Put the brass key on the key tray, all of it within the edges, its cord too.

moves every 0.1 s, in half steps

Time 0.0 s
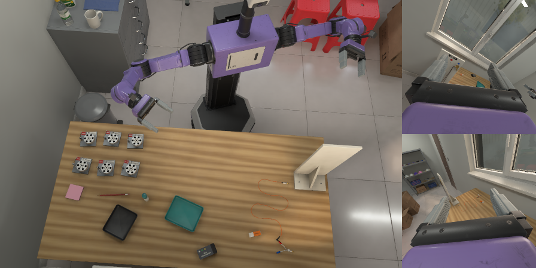C567 R466794389583511446445501416094e427840484 L660776441485507401410458510094e686832552

hold
E490507
E465525
E431549
E401571
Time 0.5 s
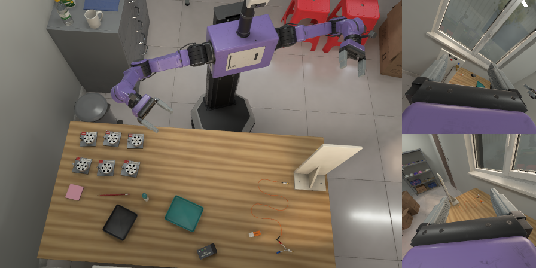C567 R466794389583511446445501416094e427840484 L660776441485507401410458510094e686832552

E385582
E389579
E413561
hold
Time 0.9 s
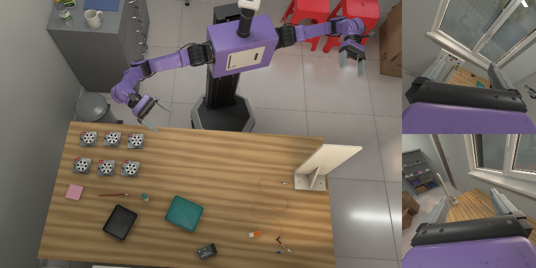C567 R466794389583511446445501416094e427840484 L660776441485507401410458510094e686832552

hold
hold
hold
hold
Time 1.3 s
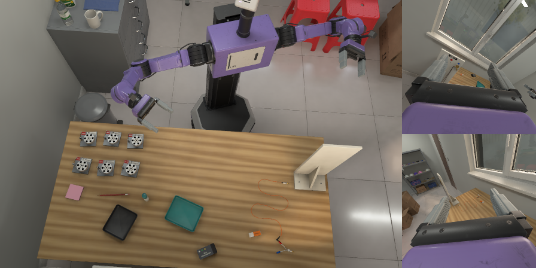C567 R466794389583511446445501416094e427840484 L660776441485507401410459510094e686832552

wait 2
L499502496499502496500
L497506492496504489500
L495514485495510479500
L490520478493514467497
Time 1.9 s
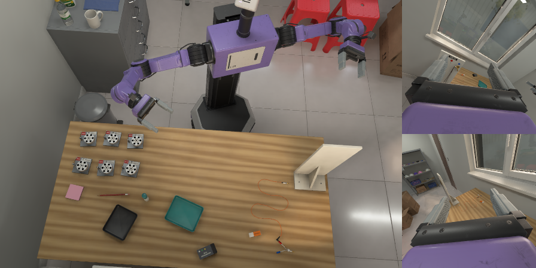C567 R466794389583511446445501416094e427840484 L660777440483506402407465514094e686832552

L487530469489520451500
L482536460485526438496
L479544452481530428500
L478546448481534422500
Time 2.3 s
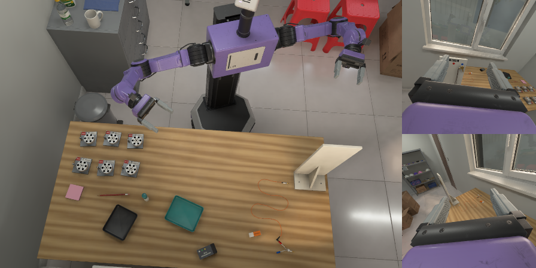C567 R466794389583511446445501416094e427840484 L657783434471506404404499529089e686832551

L480550448481534420500
L480552448480536418496
L478554448480536418500
L478552448479536416500
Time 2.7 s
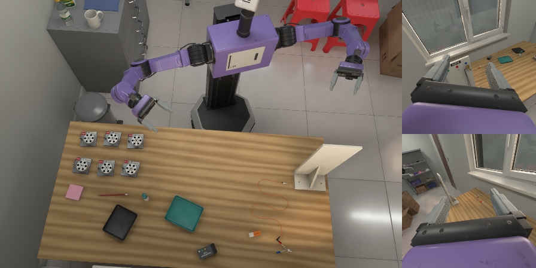C567 R466794389583511446445501416094e427840484 L653791425457512411421543544085e687828547

L480554448479536416500
L480554448479536416496
L482556447479536416500
L482554447477536417500
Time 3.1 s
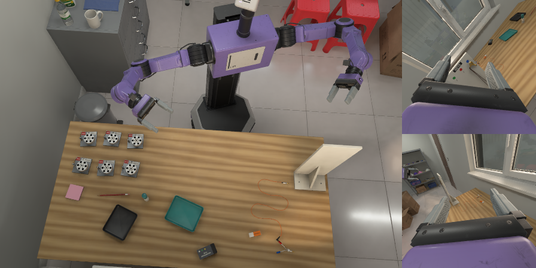C567 R466794389583511446445501416094e427840484 L650800417448524418458577549081e687822539

L482556447477536417500
L482556449479536416496
L484556448480536418500
L486556448480534418500
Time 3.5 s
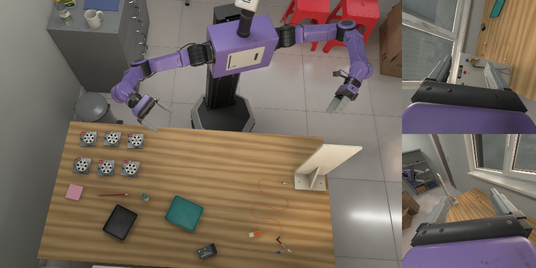C567 R466794389583511446445501416094e427840484 L647809409446539425506591542077e686816530

L486556448480534418500
L488556447479534416496
L488556447481534416500
L490554446479534416500
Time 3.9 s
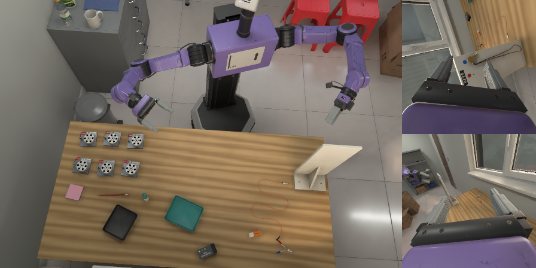C567 R466794389583511446445501416094e427840484 L645818400454553429553581526073e683811520

L490552446481534420500
L491550450482532424500
L493542456485528433500
L494534464487522445497
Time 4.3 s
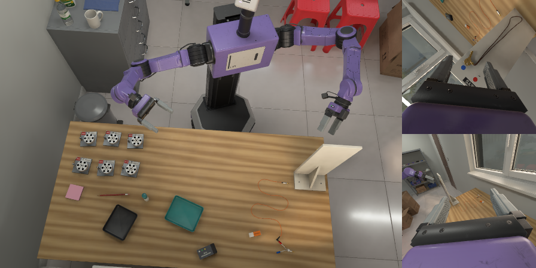C567 R466794389583511446445502416094e427840484 L644825393464562430581557509073e680807512

L497524473490516459500
L498516482493510473500
L499508490495506485500
hold
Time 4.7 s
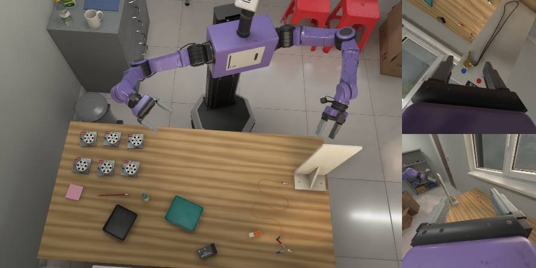C567 R466794389583511446445502416094e427840484 L643828389470565430591541499070e678806509

hold
hold
L499504498500500500460
L497510492502500499460
L490522482502500499460
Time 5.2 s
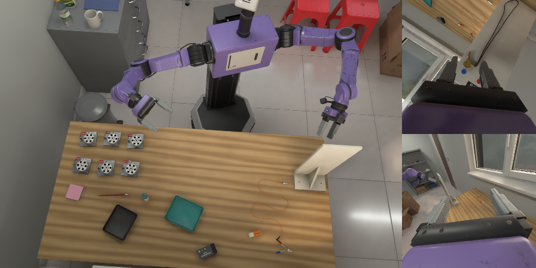C567 R466794389583511446445501416094e427840484 L643829389471565430592540499036e678806508

L484532474501500497485
L481542464
L480544460501500497500
L483540464
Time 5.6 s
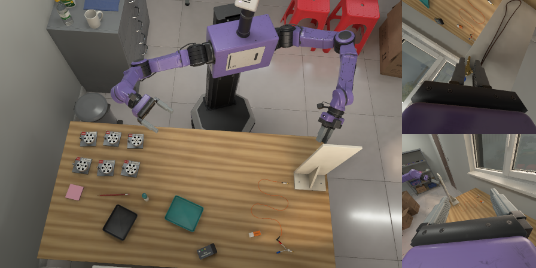C567 R466794389583511446445501416094e427840484 L640834384471566430592539499021e676807503

L486532467
L490524476
L493516481
hold
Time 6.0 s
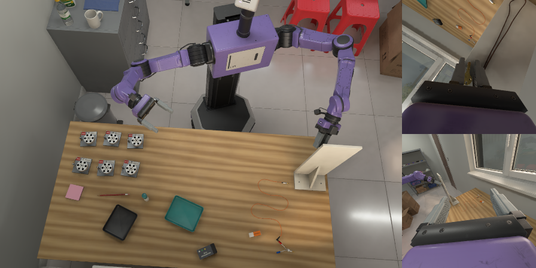C567 R466794389583511446445502416094e427840484 L638839379471566431592539499021e673808499

hold
hold
L500500500500500500485
hold
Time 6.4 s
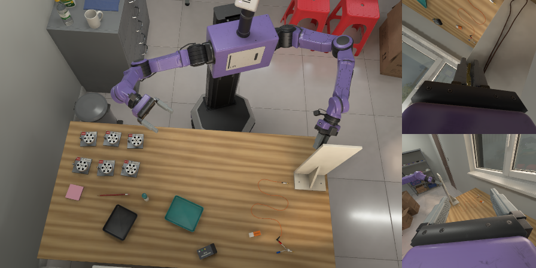C567 R466794389583511446445502416094e427840484 L638839379472566431592539499007e673808498

hold
hold
L500500500500500500497
hold
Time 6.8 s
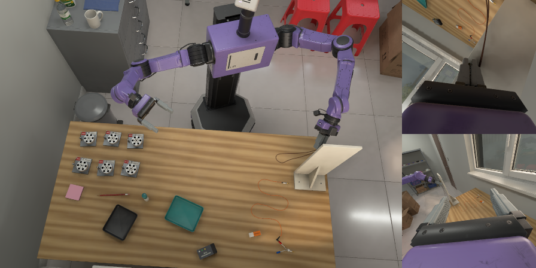C567 R466794389583511446445502416094e427840484 L638839379471566431592539499007e673808498

hold
hold
L501500508
L502498518
